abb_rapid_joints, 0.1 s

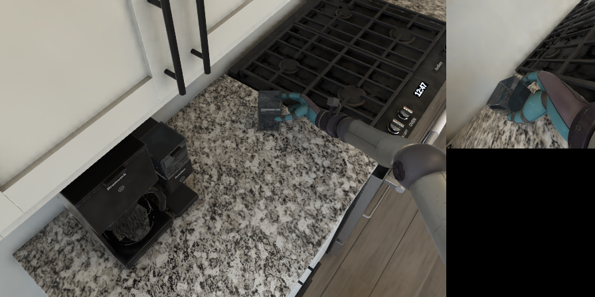R joints 45 94 1 34 -67 -45 128, 741 -415 985, 79 55 -26, 57 -82 0, 74, tips 15 4 125, 24 92 126, 6 93 125, -10 40 59, -21 39 54. Torso joints 848. Camera 346 281 1851, 41 -43 -81, -77 -64 -5
MoveAbsJ [44.6,93.5,0.8,34.4,-66.9,-44.6,128.4], vmax, fine, tool0;
g_MoveTo 73.6;
Set_thumb [15.3,3.9,125.3];
Set_index [23.7,92.4,125.8];
Set_middle [6.0,92.6,125.1];
Set_ring [-9.9,39.8,59.3];
Set_little [-21.3,39.3,53.7];
Set_torso [847.7];

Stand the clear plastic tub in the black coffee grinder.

MoveAbsJ [44.6,93.1,1.0,35.2,-66.6,-44.7,127.7], vmax, fine, tool0;
g_MoveTo 58.6;
Set_thumb [18.2,49.9,116.3];
Set_index [22.4,69.7,125.2];
Set_middle [6.0,70.6,121.4];
Set_ring [-9.9,40.6,57.9];
Set_little [-20.8,40.0,52.9];
